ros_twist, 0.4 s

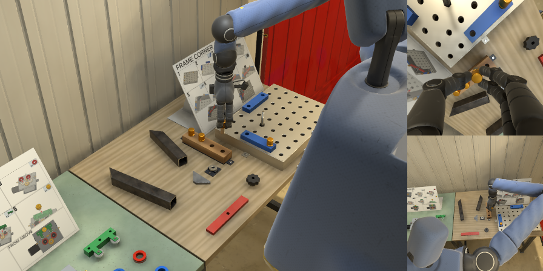R 668 -332 143, 0 1 -100, -72 70 1, 12, tips 0 -18 176, 15 18 177, -15 16 177. Base. Camera -215 821 1238, 50 -60 -63, -76 -64 0

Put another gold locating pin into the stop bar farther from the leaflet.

twist: {linear: {x: -0.104, y: -0.152, z: -0.003}, angular: {x: 0.03, y: 0.03, z: 0.00}}
gripper: {position: 0.000}
thumb: {thumb_x: 0.000, thumb_y: 0.000, thumb_z: 0.000}
index: {index_x: 0.000, index_y: 0.000, index_z: 0.000}
middle: {middle_x: 0.000, middle_y: 0.000, middle_z: 0.000}
cmd_vel: {linear: {x: 0.000, y: 0.000}, angular: {z: 0.000}}
